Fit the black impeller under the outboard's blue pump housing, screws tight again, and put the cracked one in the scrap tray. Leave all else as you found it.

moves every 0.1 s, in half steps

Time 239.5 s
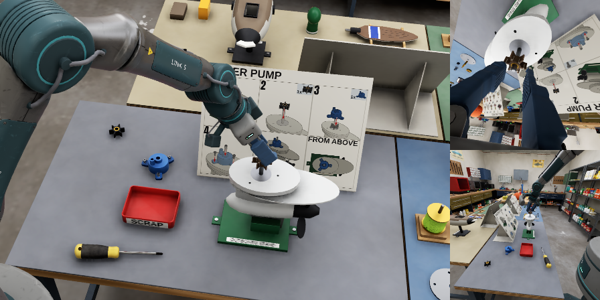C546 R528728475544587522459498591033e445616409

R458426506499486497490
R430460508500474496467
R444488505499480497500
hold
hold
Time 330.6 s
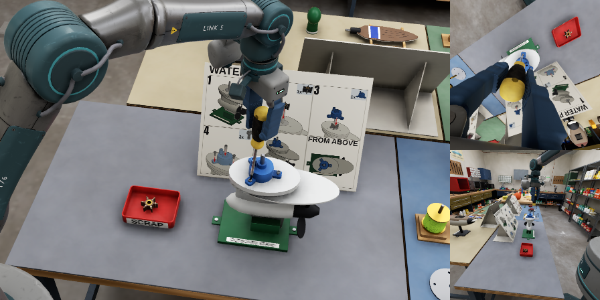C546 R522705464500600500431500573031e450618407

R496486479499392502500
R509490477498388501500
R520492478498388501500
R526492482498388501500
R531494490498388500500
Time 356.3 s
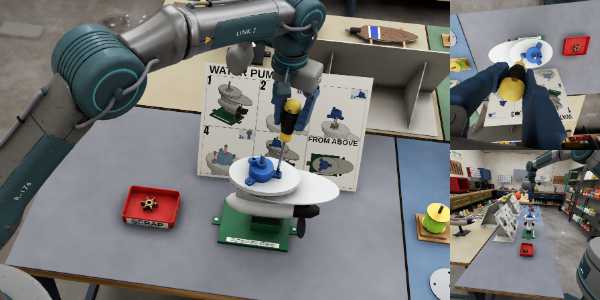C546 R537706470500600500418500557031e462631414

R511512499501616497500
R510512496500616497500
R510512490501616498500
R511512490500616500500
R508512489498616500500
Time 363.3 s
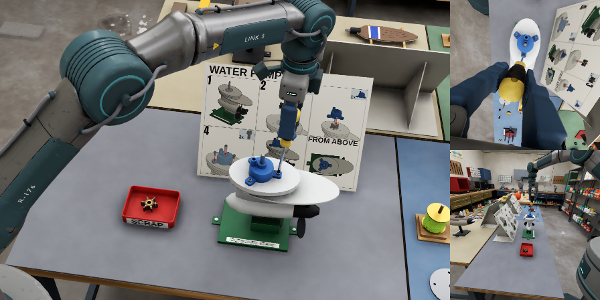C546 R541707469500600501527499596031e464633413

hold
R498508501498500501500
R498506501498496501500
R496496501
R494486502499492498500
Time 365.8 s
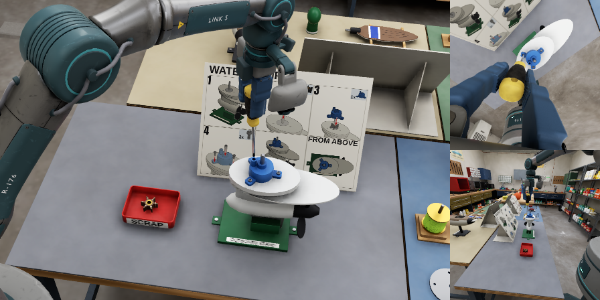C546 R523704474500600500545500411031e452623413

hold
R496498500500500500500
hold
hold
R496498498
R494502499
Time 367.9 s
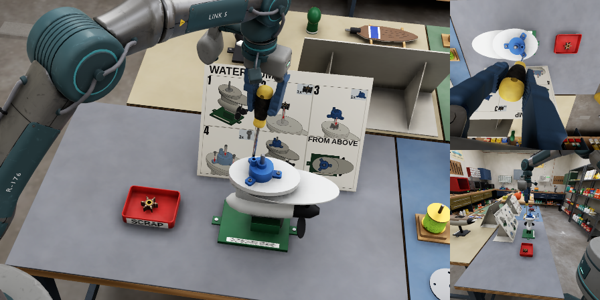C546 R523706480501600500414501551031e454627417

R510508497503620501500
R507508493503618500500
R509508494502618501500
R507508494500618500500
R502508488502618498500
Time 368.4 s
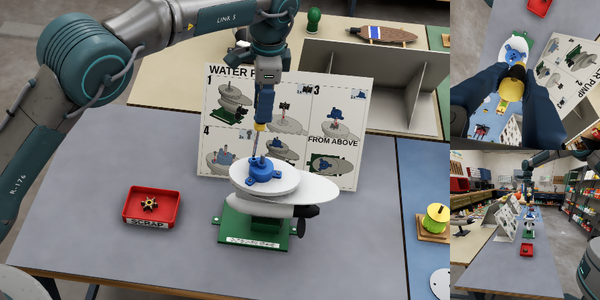C546 R526706479499600499508501600031e456629417

R499508488502618498500
R500508485502620499500
R498508489500620500500
R493508487501618499500
R491508489501618498500
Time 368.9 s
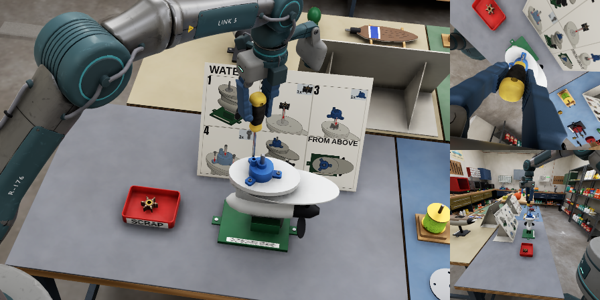C546 R527706476500600500593500536031e456627415

R488508491501618498500
R489508492500618500500
R488508495500610500500
R491508497500570500500
hold
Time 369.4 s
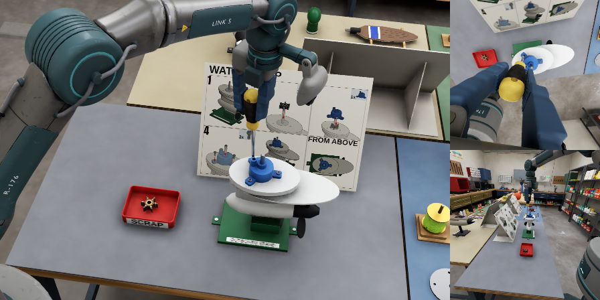C546 R524706474500600500583500445031e454625414

hold
hold
R497498499
R496488498502494499500
R501486497502452499500
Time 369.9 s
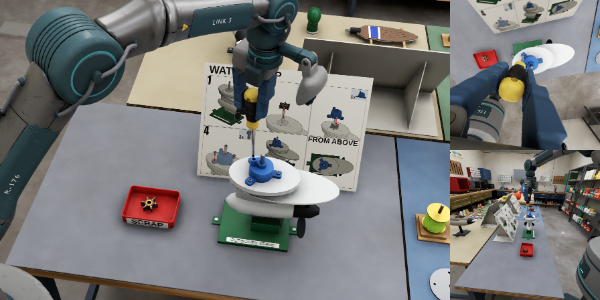C546 R525705474500600500586500449031e454624413

R506488501502408499500
R507496505500390500500
R506498507500388500500
R502496510500386500500
R500494510500386500500
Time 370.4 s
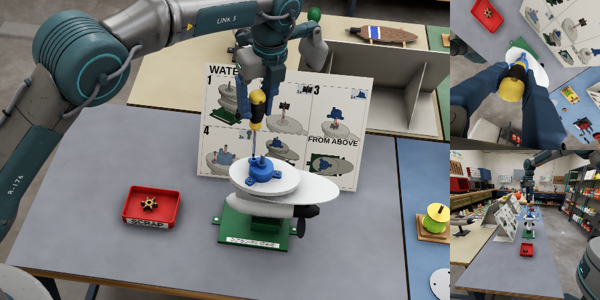C546 R527705476500600500587500549031e455626415

R498496510500386500500
R495498511500386500500
R491498511500386500500
R489496509500386500500
R487496506500386500500
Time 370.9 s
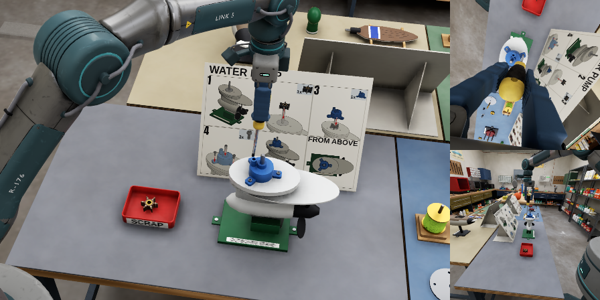C546 R526705479500600500497500600031e455627416

R486496503500386500500
R490496503500386502500
R487496500499386502500
R487498499499386502500
R482498496499386499500
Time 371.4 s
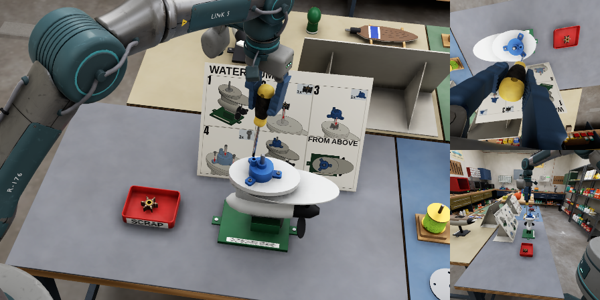C546 R523705480500600500410499544031e454626416

R483498496497386499500
R488494491498384501500
R493496491498384502500
R491496485500386500500
R494496486500386500500
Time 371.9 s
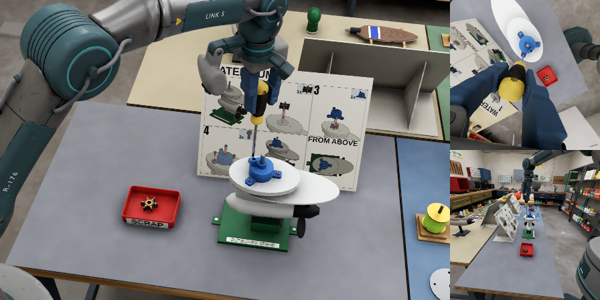C546 R521705477500600500420500440031e452624415

R496496486500394500500
R495498493499434499500
R496498498499478498500
hold
R499496498500500500500
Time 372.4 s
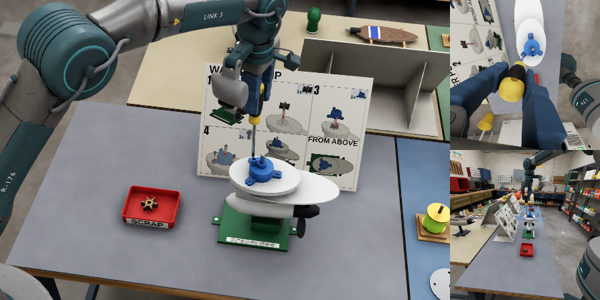C546 R521705476500600500450500414031e451623414

R499496498500498500500
hold
hold
R495506499
R495514499502508499500
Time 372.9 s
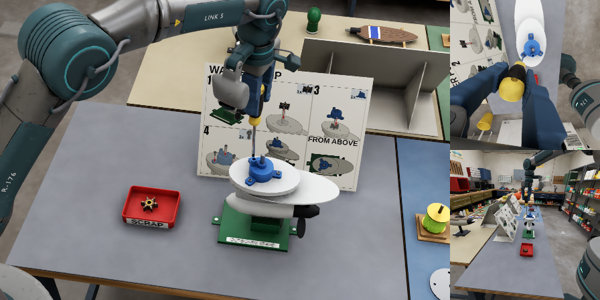C546 R521706476500600500450500414031e452623414

R495510503502548499500
R496504509500592500500
R500504510501612502500
R502504510502614501500
R504506509502616501500
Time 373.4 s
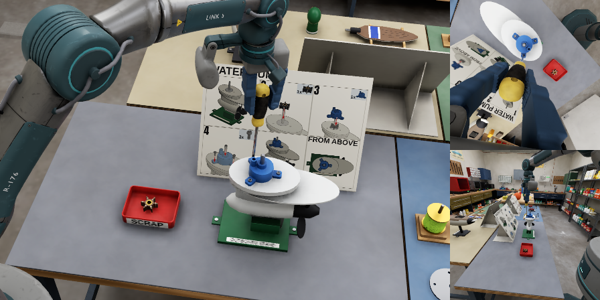C546 R521706479500600500401500485031e452625415

R505506505502616501500
R504506504502616498500
R507506503502616500500
R508506503500616500500
R508506501500616500500
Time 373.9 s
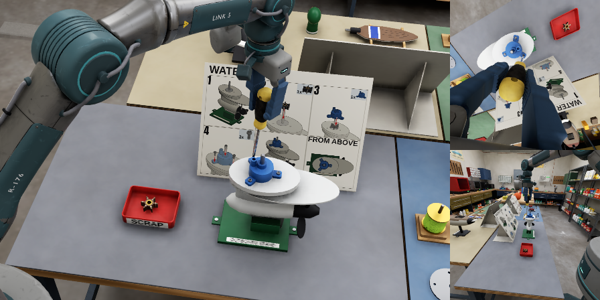C546 R524706480500600499441501581031e455628417

R506506497501616499500
R505506491504616498500
R505506491503614499500
R505506490502616500500
R502506488502616500500
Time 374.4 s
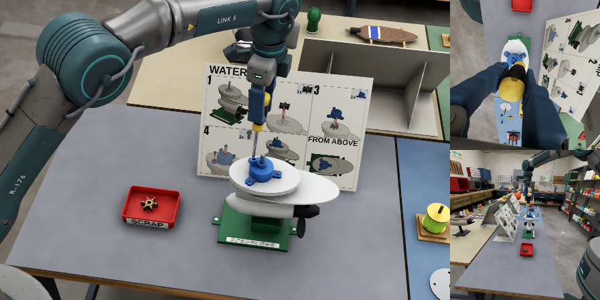C546 R527706478500600500544501590031e456628417

R500506487502616499500
R494506490501616497500
R490506490500616497500
R490506489501616498500
R491506490502616501500
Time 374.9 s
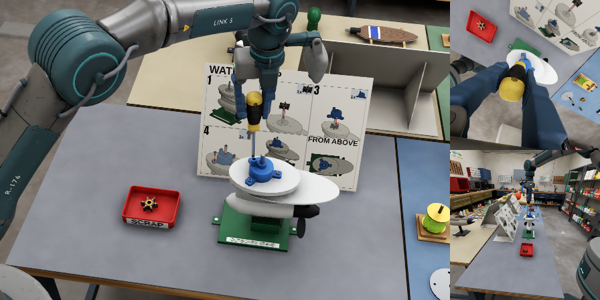C546 R526706475500600500600500502031e455626414

R489506493502616500500
R488504495500608500500
R491496499500566500500
R496486500500516500500
R501486502500456500500
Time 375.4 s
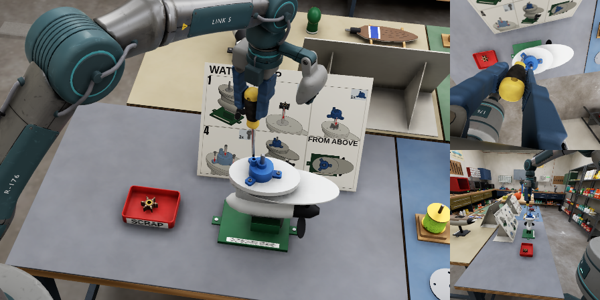C546 R525705475500600500586500449031e454624414

R502490503500408500500
R504496505500390500500
R504496507500388500500
R502496508500386500500
R498496510500386500500
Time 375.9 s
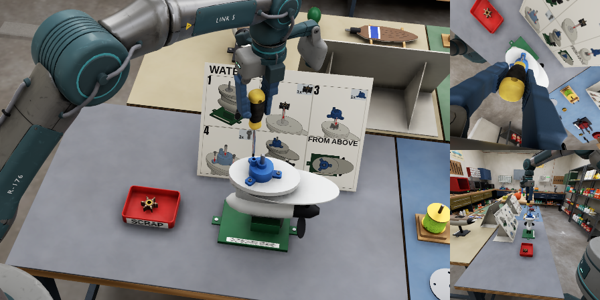C546 R526705477500600500587500549031e455626415

R495496511500386500500
R493498510500386500500
R493498507500386500500
R493496504501386502500
R492496507499386503500
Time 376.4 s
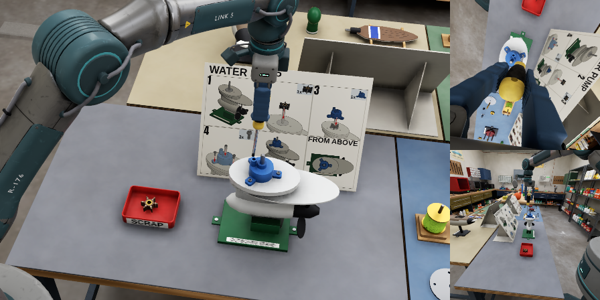C546 R525705479500600500497500600031e455627416

R487498507498386500500
R486498502500386500500
R484494498500386500500
R486496496499386502500
R487496496499386501500
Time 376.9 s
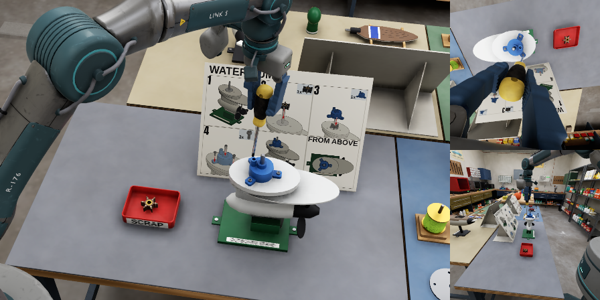C546 R523705480500600500410500544031e453626416

R490496495498386501500
R490496489500384500500
R490496487500384500500
R493496489498386500500
R495498490498386499500
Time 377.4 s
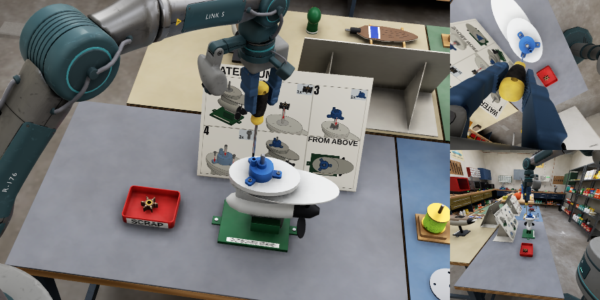C546 R521705477500600500420500440031e452624415

R496498491498394499500
R500496492500434500500
hold
R498496497500496500500
R496496500
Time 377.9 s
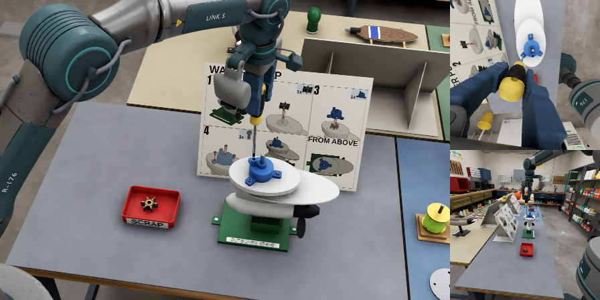C546 R521705476500600500450500413031e452623414

hold
hold
hold
R496506498
R495516496502508499500
R496512500502548499500
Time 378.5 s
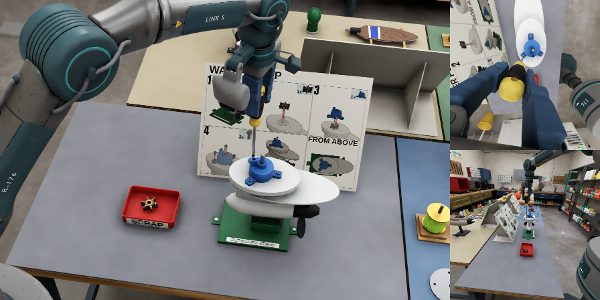C546 R521706476500600500448500414031e452623414

R495506508500590500500
R498506514498612501500
R500506513500616500500
R501506507503616499500
R504506507502614499500
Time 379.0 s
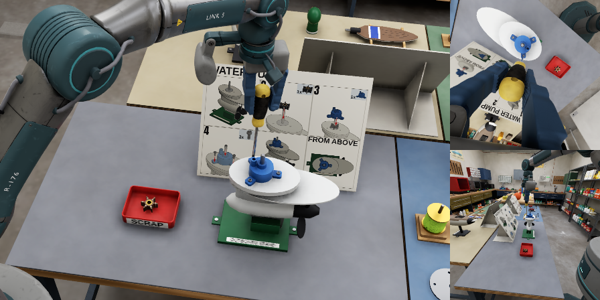C546 R522706479500600500400500496031e453625416

R508506506502614500500
R509506505502616500500
R509506501502616499500
R509506499502616499500
R507506495503616497500
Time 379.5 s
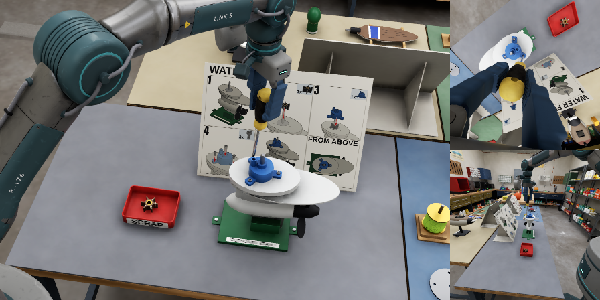C546 R525706480499600499450500587031e455628417

R506506494502616497500
R507506490503616499500
R503506488502616498500
R503506490500616498500
R498506490499614498500
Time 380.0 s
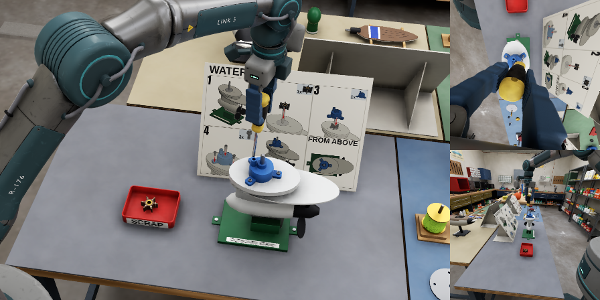C546 R527706478500600500554500584031e456628416

R498506489499614498500
R494506489500616497500
R491506487501616498500
R490506488501616498500
R487506490500616498500
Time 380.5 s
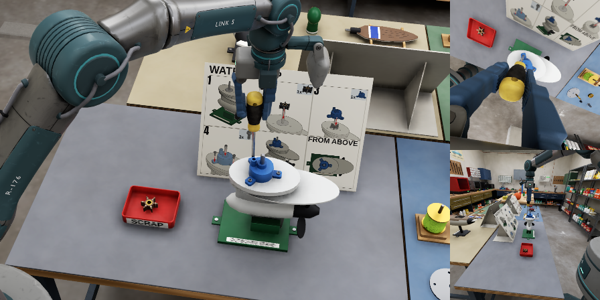C546 R526706475500600501600500491031e455625414

R490506495498608500500
R493496498498568501500
R494488501499516498500
R499486503499456498500
R505488504500408500500
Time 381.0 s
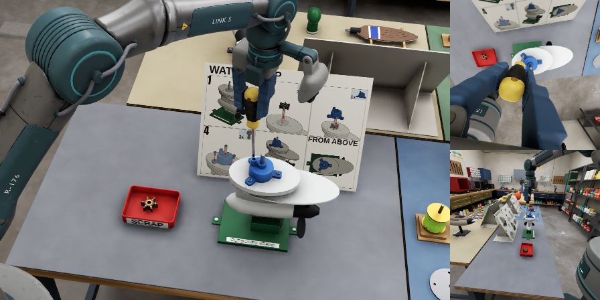C546 R525705475500600500590500456031e454625414

R504496505500390500500
R504496507500388500500
R500496510500386500500
R498496510500386500500
R497498507502386501500
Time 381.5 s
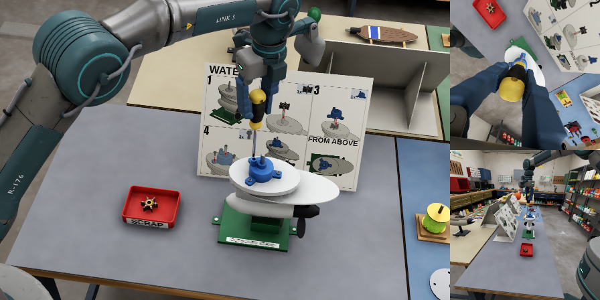C546 R527705477500600500581500558031e455627415

R495498507502386501500
R491496508500386500500
R490496510498386501500
R488496508498386501500
R486498501500386500500
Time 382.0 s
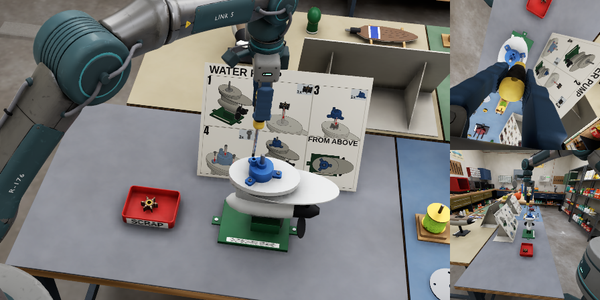C546 R525705480500600500486500599031e455628417

R484496500500386500500
R486496497499386502500
R488496497499386502500
R489496494499386501500
R488496493498384501500
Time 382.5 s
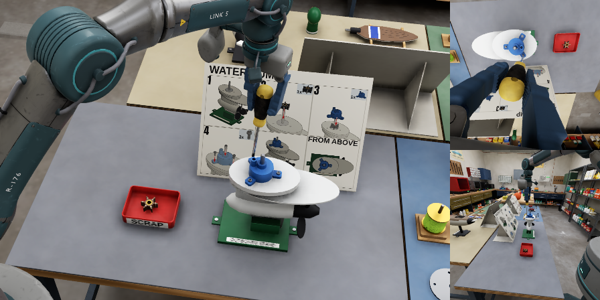C546 R522705479500600500406500534031e453625416

R489496493498384501500
R491496489500386500500
R493496487500386500500
R496498486500386500500
R497498489498394499500
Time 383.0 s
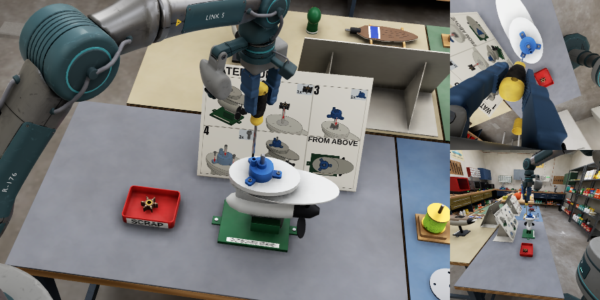C546 R521705477499600500427500432031e452623414

R498496493499434499500
hold
R497496499500496500500
hold
hold
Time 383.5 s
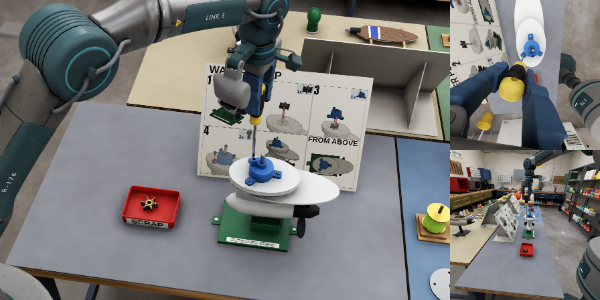C546 R521705476500600500450499413031e452623414

R497506499
R495516499502508499500
R494512501502548499500
R495506508500592500500
R497506512498612501500
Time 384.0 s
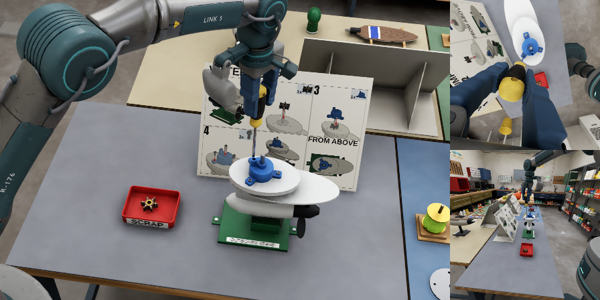C546 R521707477501600501423501436031e452623414

R498506512500614500500
R502506510502614501500
R505506505504616501500
R506506504504616500500
R507506505502616500500
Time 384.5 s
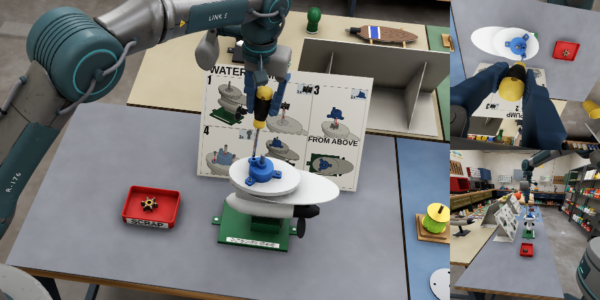C546 R523707479500600500408500538031e454626416

R508506503502616499500
R510506500502616499500
R508506497503616497500
R507506492504616498500
R505506491503616497500
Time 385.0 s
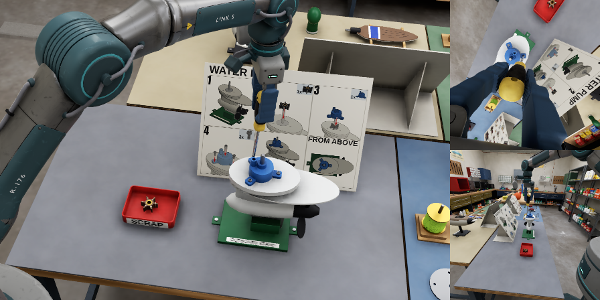C546 R526707479499600499491501600031e456628417

R505506490502616498500
R503506492500616498500
R500506487501616497500
R499506487501614497500
R496506487500614497500
